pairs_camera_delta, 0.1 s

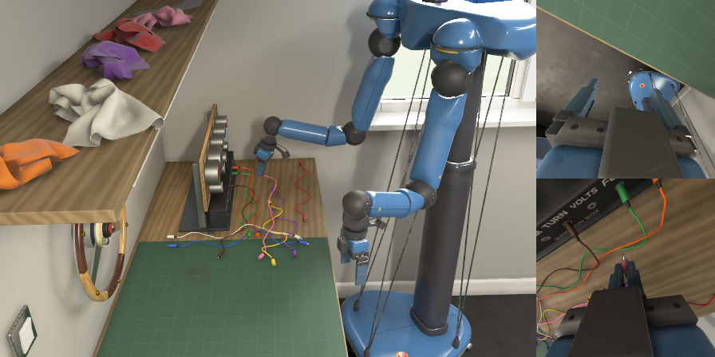R -33 -26 2201, -23 81 54, 32 -46 83, 11. L 245 264 1538, 3 88 48, -27 -45 85, 94. Base. Camera 1958, -3 -88 -48

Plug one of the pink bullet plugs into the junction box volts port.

R: position x=-49 y=+8 z=+5 rotation rx=-0.5 ry=-12.7 rz=-6.9 grip=-11 | L: position x=-1 y=+1 z=+0 rotation rx=+0.0 ry=+0.0 rz=-0.1 | base forward=+0 left=+0 turn_left=+0.0
